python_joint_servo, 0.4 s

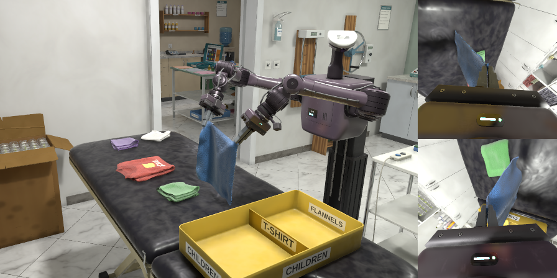R joints 103 40 -84 83 -66 -1 43, 677 -125 1137, 55 34 -76, -82 7 -56, 3. L joints 109 40 -94 85 -60 4 47, 676 121 1136, 55 -35 -76, 82 7 56, 3. Torso joints 722. Base. Camera 1455 1221 1576, -48 -82 -31, -86 50 2
right.servo_j([1.799, 0.694, -1.472, 1.449, -1.144, -0.016, 0.749])
right.gripper.move(0.003)
left.servo_j([1.911, 0.694, -1.647, 1.475, -1.044, 0.065, 0.817])
left.gripper.move(0.003)
torso.move(0.722)
base.move(0.000, 0.000, 0.000)

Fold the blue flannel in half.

right.servo_j([1.757, 0.862, -1.472, 1.785, -1.113, -0.112, 0.896])
right.gripper.move(0.000)
left.servo_j([1.914, 0.855, -1.649, 1.798, -1.033, -0.049, 0.946])
left.gripper.move(0.000)
